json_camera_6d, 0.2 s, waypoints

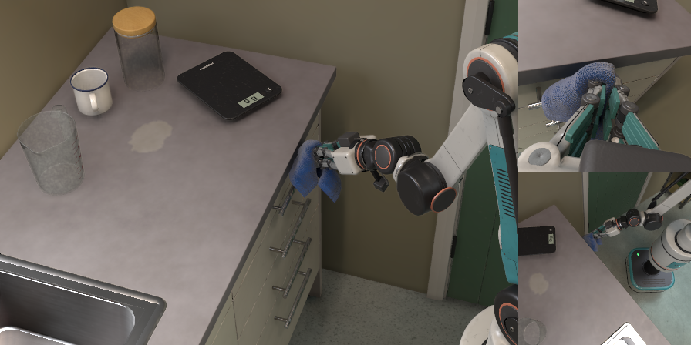R 136 -38 1894, -53 -1 85, 75 -48 45, 5. Camera 2198, -5 -72 -69
{"arm": {"position": [0.136, -0.038, 1.894], "rotation": [-0.405, -0.875, -0.264, 0.748, -0.484, 0.454], "gripper": 0.005}}

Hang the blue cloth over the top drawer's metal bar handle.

{"arm": {"position": [0.127, -0.041, 1.901], "rotation": [-0.344, -0.909, -0.237, 0.838, -0.411, 0.360], "gripper": 0.000}}
